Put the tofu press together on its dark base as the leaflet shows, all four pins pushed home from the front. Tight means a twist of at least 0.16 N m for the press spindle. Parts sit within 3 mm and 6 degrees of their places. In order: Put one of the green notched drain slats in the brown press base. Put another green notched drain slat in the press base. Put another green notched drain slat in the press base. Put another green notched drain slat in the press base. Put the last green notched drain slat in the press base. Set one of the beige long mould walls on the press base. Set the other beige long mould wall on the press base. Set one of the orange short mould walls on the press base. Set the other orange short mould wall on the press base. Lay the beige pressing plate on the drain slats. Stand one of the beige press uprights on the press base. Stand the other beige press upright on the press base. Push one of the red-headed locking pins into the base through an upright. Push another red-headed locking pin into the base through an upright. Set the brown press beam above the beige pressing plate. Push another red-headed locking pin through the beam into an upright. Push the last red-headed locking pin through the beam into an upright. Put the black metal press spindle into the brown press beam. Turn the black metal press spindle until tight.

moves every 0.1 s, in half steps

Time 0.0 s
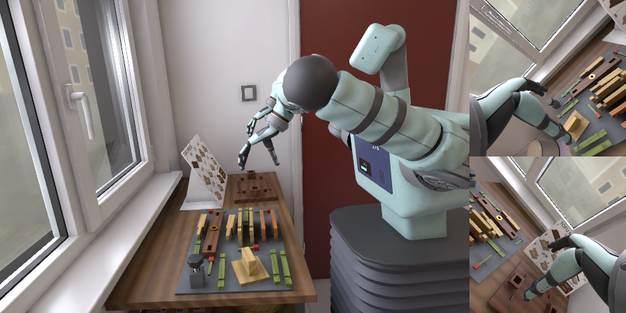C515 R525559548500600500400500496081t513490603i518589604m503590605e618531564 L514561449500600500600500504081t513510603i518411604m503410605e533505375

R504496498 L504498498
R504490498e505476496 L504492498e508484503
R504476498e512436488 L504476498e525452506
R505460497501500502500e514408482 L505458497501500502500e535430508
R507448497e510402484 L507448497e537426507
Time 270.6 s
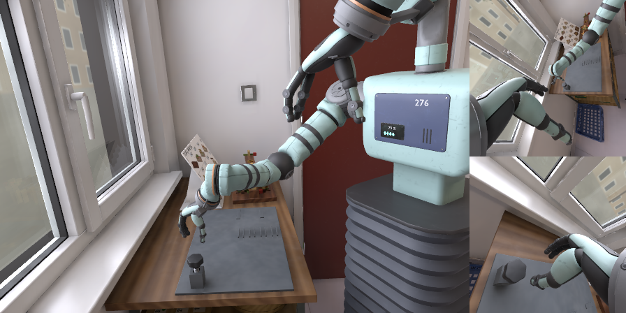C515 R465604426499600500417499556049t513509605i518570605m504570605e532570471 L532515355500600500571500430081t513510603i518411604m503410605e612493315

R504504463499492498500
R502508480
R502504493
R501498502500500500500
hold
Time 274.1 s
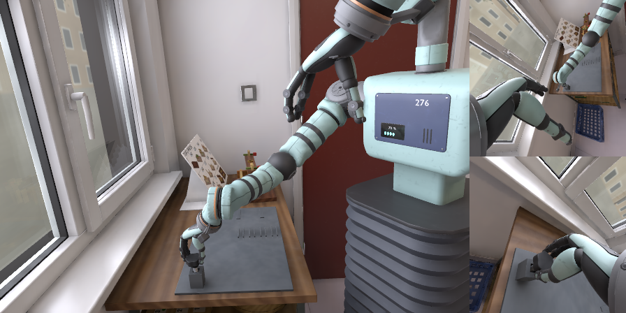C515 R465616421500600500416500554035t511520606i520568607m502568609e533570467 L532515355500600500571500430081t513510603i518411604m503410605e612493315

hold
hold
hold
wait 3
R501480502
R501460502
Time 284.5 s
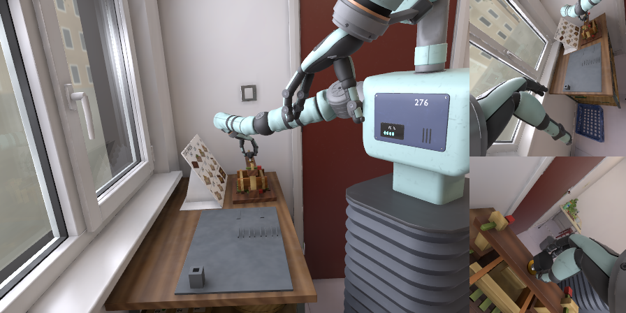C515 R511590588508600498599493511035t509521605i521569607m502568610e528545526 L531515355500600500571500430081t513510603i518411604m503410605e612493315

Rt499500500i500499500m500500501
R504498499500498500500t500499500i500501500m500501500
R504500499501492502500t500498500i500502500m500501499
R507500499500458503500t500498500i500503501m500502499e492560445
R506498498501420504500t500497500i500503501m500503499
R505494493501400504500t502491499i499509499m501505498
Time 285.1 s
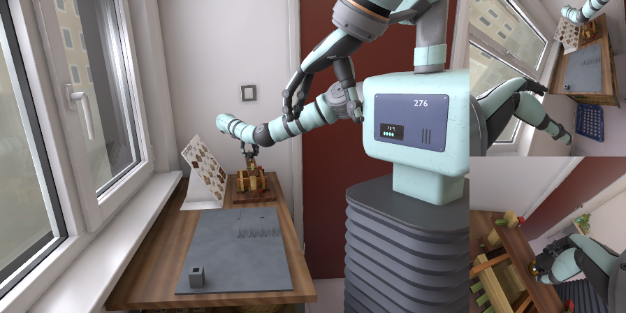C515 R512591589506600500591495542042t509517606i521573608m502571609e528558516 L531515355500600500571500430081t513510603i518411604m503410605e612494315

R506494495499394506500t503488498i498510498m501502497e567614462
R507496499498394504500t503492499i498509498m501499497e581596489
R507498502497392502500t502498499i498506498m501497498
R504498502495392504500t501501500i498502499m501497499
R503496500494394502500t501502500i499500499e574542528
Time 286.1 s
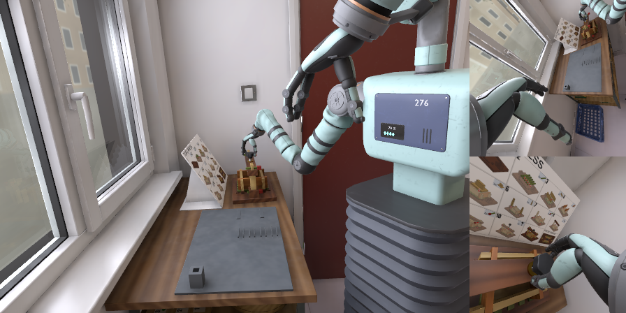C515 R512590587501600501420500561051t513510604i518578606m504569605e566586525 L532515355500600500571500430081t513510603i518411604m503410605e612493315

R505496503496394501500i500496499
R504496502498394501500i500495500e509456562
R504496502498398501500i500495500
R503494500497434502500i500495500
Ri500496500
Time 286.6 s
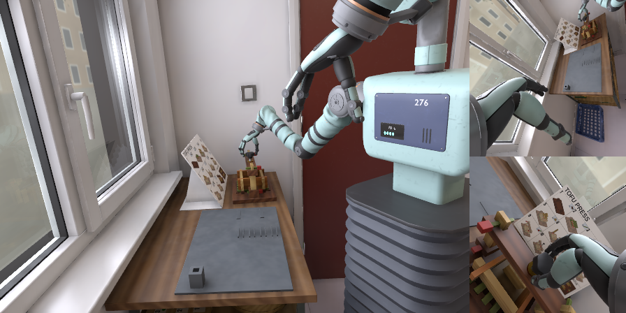C515 R513591588500600500403500476048t513510604i518572605m503569605e569576540 L531515355500600500571500430081t513510603i518411604m503410605e612493315

R504494499500498500500
hold
R502496499t500502500i500498500m500497500
Rt500505500i500495500m500495500
R503496500500502500500m500495500
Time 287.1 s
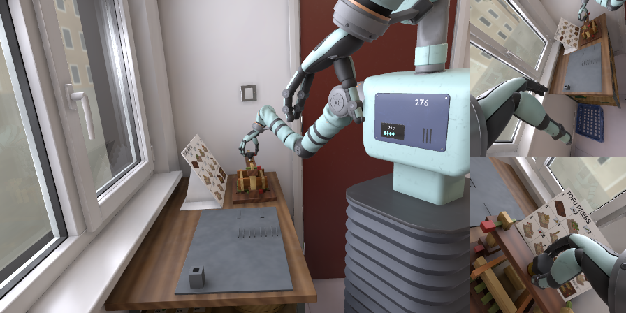C515 R513590588500600500403500475043t513511604i518567605m504567606e569575541 L532515355500600500571500430081t513510603i518411604m503410605e612493315

R503496500t500505500i500495500m500496500
Rt500502500i500498500m500499500
Rt501514498i500491499m500495499
R503496498500506500500t502526493i500483496m500491497
R502498499500544500500t502528492i499481495m500490497e498526471
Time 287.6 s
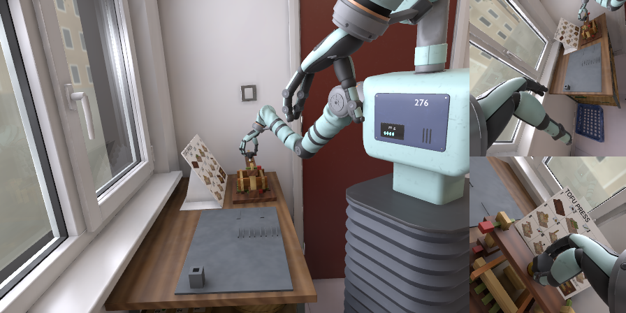C515 R513590588501600500402501482035t513516604i518563605m503564605e570576540 L532515355500600500571500430081t513510603i518411604m503410605e612493315

R502498499500586500500t502525493i499482496m500489497
R502498499500604500500t502518496i499487497m500491498e493548437
R502498499501610502500t502516497i499489498m500493499
R500498500500612500500t501512498i499492499m501495499
R501500502500610500500t501509499i500494499m501496499
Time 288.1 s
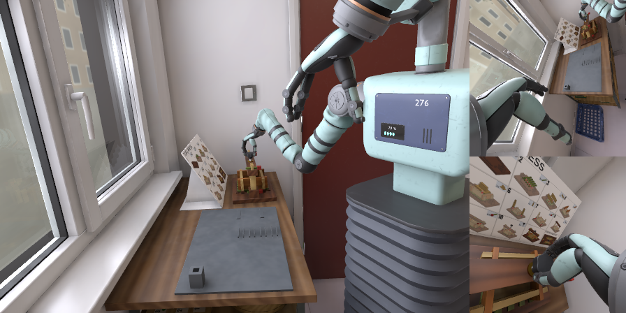C515 R512590588500600499432501574035t512515605i518563606m503563606e566586525 L532515355500600500571500430081t513510603i518411604m503410605e612493315

R501500502502610499500t501507499i500496499
R503498500502612499500t501505499i500497499m500497499
R503498500502612499500
R500500500502612499500t502507499
R500498500502612499500t502512498i499493499m500495499e417442479
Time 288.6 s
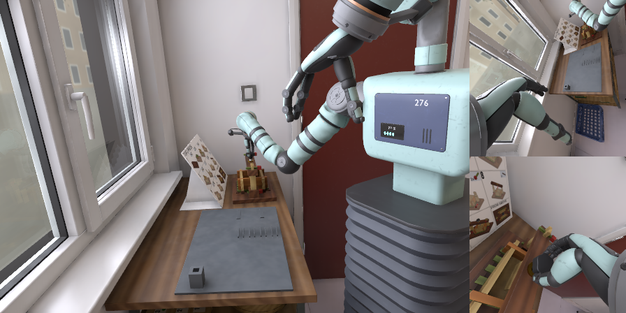C515 R512591588499600500532501595036t513515604i518563605m503563605e546581512 L531515355500600500571500430081t513510603i518411604m503410605e612493315

R503498500500612497500t502517497i499490499m500493499
R506498501499610498500t502518496i499489498
R504498499500606500500t502516497i499490498
R502498499502598499500t502514497i499492498m500494498
R502498499500588497500t501512498i499493499m500495498
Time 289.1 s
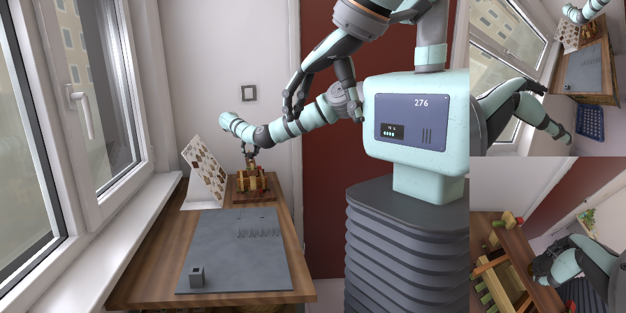C515 R513591589500600500597500524035t513515604i518562605m503563605e527555516 L532515355500600500571500430081t513510603i518411604m503410605e612493315

R502498499499554498500t501511499i500494499
R502496499m501496499
hold
Rt501509498i499495499
Rt500506499i499497499m500497499
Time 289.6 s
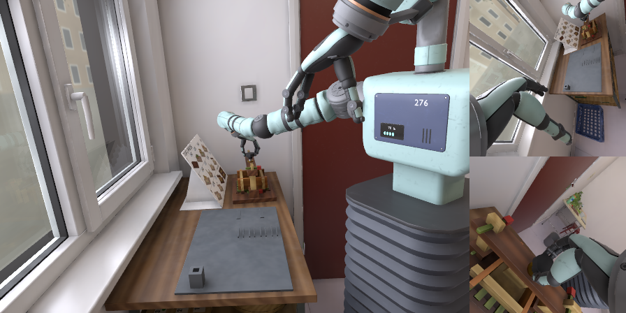C515 R513591589500600500600500508036t514515604i518563605m504563605e526547522 L532515355500600500571500430081t513510603i518411604m503410605e612493315

Rt500502500i500499500m500499500
Rt500500501i501500500m500501500
Rt500499500i500501500m500501500
R503498498500494500500t500499500i500502500m500502500
R504498499500458500500t500498500i500503500m500503500e507556467
R502496499501416502500t500496500i500504500m500504500
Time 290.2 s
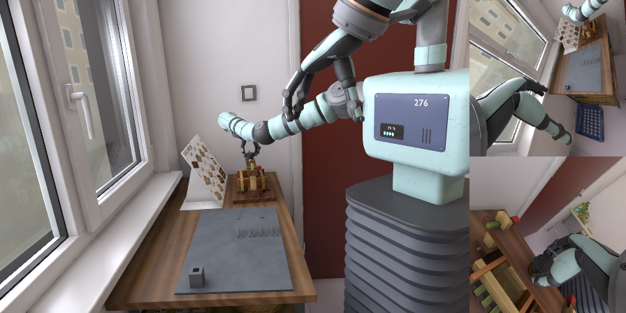C515 R513591589500600500595500531042t514512605i518566605m503566605e527552519 L531515355500600500571500430081t513510603i518411604m503410605e612493315

R500496497501396502500
R500496497500390500500t499498500m500502500e566608471
R503496498500390500500
R504498499500390500500t499500500e582576506
R503498500500390500500
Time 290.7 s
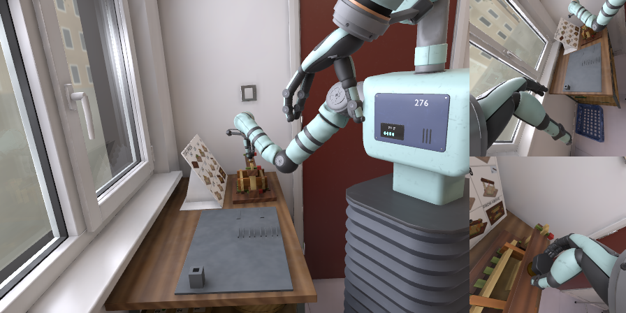C515 R512591588500600500520500598047t513509605i518568605m503569605e545580512 L532515355500600500571500430081t513510603i518411604m503410605e612493315

R503498500498392501500e578544527
R504498499498392501500
R504496499500392500500
R503496500498392501500e554502552
R504496502498390501500
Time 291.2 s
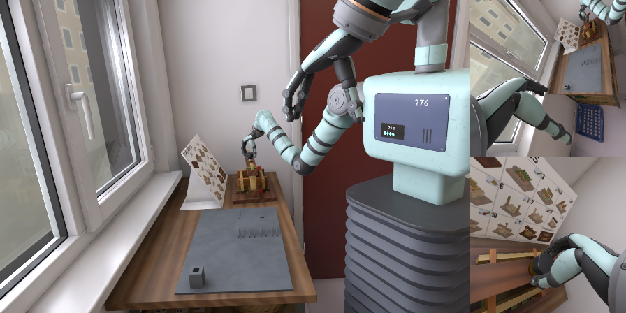C515 R512591588501600501425500566047t513509605i518568605m503569605e563587522 L532515355500600500571500430081t513510603i518411604m503410605e612493315

R505496503498392501500
R505494503496392501500
R504494502496392501500e504452566
R504494502498390501500
R504494502498390501500
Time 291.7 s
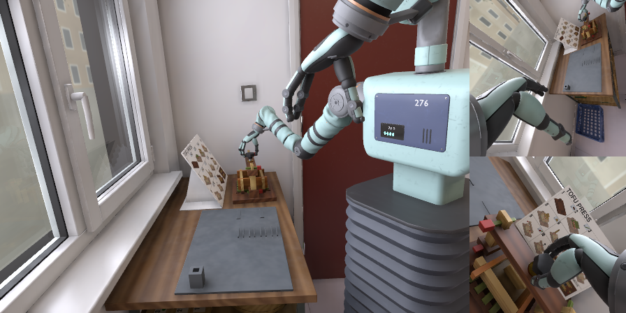C515 R513591588501600501406501466047t513509605i518568605m503569605e569576540 L532515355500600500571500430081t513510603i518411604m503410605e612494315

R503494500498392501500e499412572
R502494499498392501500e498394571
R504494499498398501500e475382556
R506494501498436501500
R506494501500478503500
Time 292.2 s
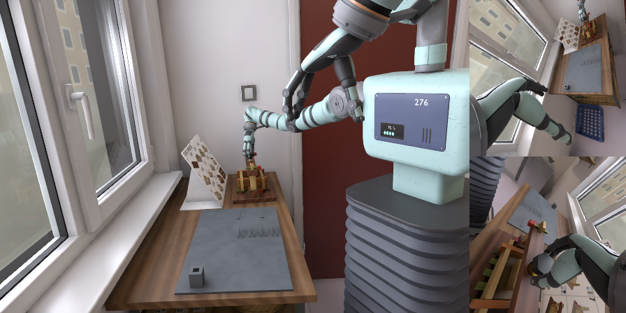C515 R513591588500600500460500408047t513509605i518568605m503569605e564551555 L532515355500600500571500430081t513510603i518411604m503410605e612493315

R503496498
hold
Rt500501500i500498500m500498500
R504496499500502500500t500504500i500495500m500495500
R502496499m500495500
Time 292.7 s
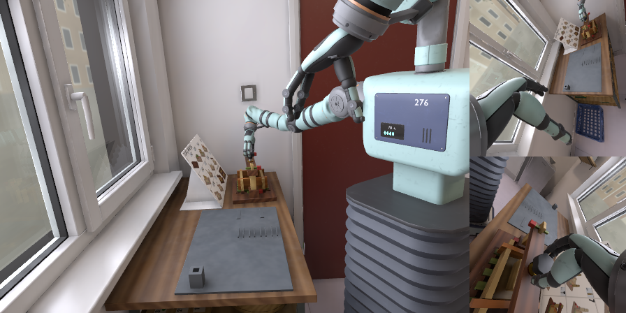C515 R513591588500600500460500408042t513511605i518565605m503566605e564551555 L532515355500600500571500430081t513510603i518411604m503410605e612493315

R502498499500502500500t500505500i500496500m500496500
Rt500505500i499500500m500497500
Rt500507499i499496499m500498499
R503496498500504500500t501517496i499489498m500494498
R502496499500528500500t502525493i500483496m500491497
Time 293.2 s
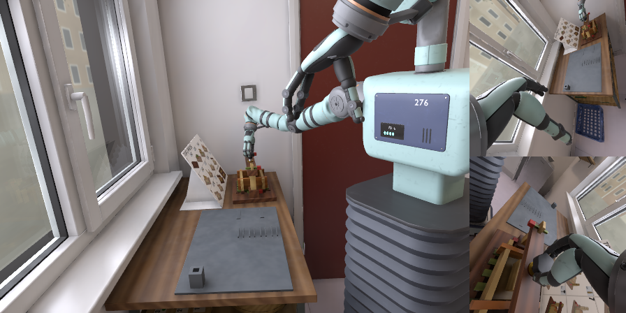C515 R513591588500600500456500410035t512516604i518563605m503563605e565551555 L531515355500600500571500430081t513510603i518411604m503410605e612493315

R502496499500556500500t502521495i500486497m500492498
R503496498500574500500t502519495m500491498
R503496498500584500500t502516497i499488498
R503498498501592502500t502513498i499490499m500494499
R502498499501600502500t502511498i499492499
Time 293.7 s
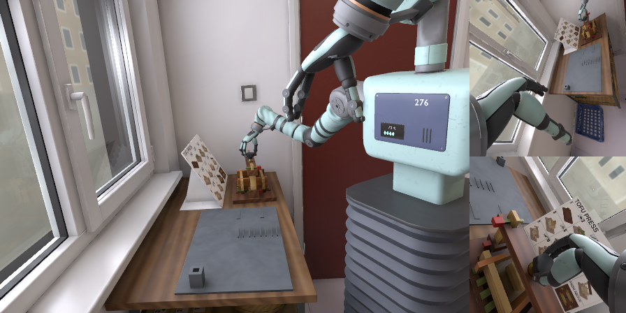C515 R513591588501600501405501468035t512515605i518562605m503563605e582567551 L532515355500600500571500430081t513510603i518411604m503410605e612493315

R502498499498604501500t501508498i499494499m500496499e541558462
R502498499498604501500t501506499i499496499m501497499
R500498500500604500500t501505500i500497500m501498500e507542461
R500498500500604500500t502508499i500496499
R502498499500606500500t502512498i500494499m500496499e464534457
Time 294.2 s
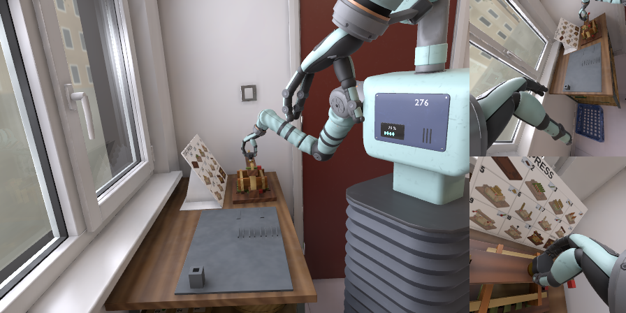C515 R513591588500600499423500564036t512514605i518562605m504563605e587580541 L532515355500600500571500430081t513510603i518411604m503410605e612493315

R502498499502606499500
R500498500502606499500t502510499
R500498500500606497500
R502498499500606497500
R502498499500606497500
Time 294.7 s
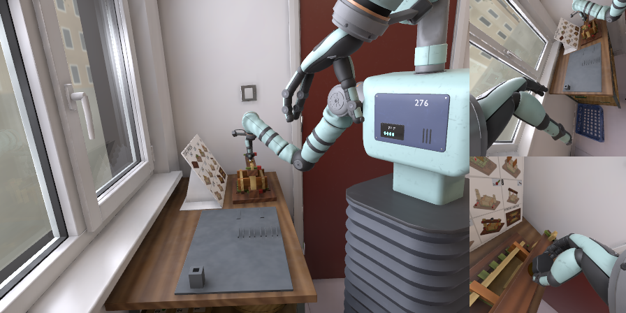C515 R512591588499600500514500599036t513514605i518562605m503563605e564585526 L531515355500600500571500430081t513510603i518411604m503410605e612493315

R502498499499606498500e388460456
R502498499499604498500t501509498
R502498499499604496500i499495499
R502498499499602496500t501508499m500497500
R504496499499594498500t501511498i499494499m500496499
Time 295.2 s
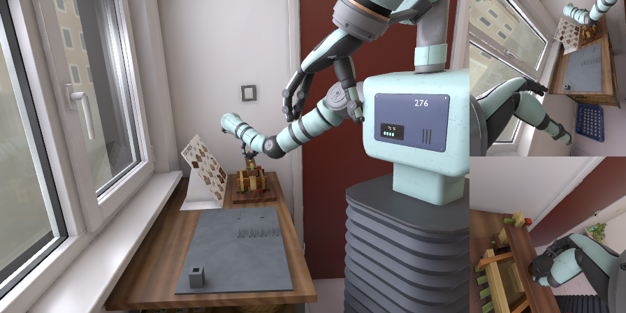C515 R513592589499600501591500541036t512514604i518562605m503563605e536567519 L531515355500600500571500430081t513510603i518411604m503410605e612493315

R503496498499582498500t501513498i500492499m500495499e446392522
R500496497499550498500
R499496496500516500500t502513498
Rt502512498i499493499
R500496497t502511499m500496499
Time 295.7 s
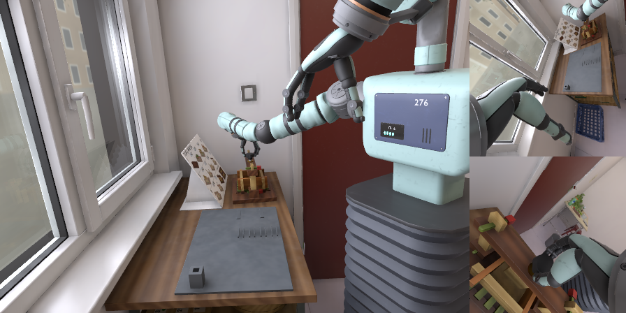C515 R513592589500600501599500512035t513514604i518562605m503562605e529552522 L532515355500600500571500430081t513510603i518411604m503410605e612493315

Rt501510499i499494499
hold
hold
Rt501507499i500496499m500497499
Rt500502500i500499500m500499500
